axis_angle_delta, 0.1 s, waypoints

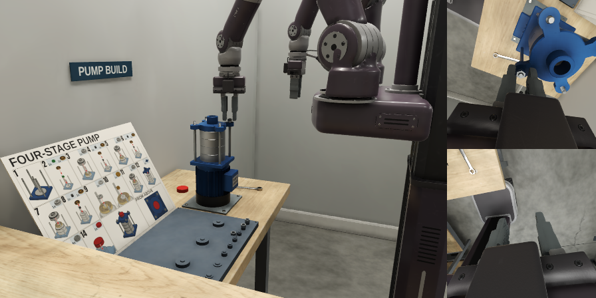R 288 -294 1043, 1 0 -100, 6 -100 0, 44. L 417 9 998, -1 0 -100, 95 30 -1, 20. Base. Camera -24 996 1180, 41 -88 -26, -91 -42 0

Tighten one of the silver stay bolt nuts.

right position: 0.0 0.1 0.0
left position: 0.0 0.0 -0.1; rotation: 0.15 -0.20 -0.97 0.4; gripper: 0.0
base: 0.0 0.0 0.0
